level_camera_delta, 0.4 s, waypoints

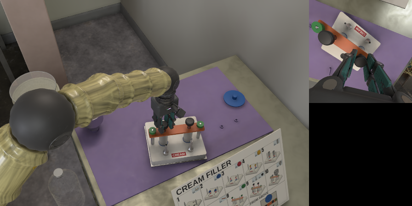R 35 966 700, 0 100 0, -87 0 -49, 29. Base. Camera 1132, 0 77 64, 100 0 0

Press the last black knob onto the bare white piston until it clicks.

R500502500500500500515 B500500500
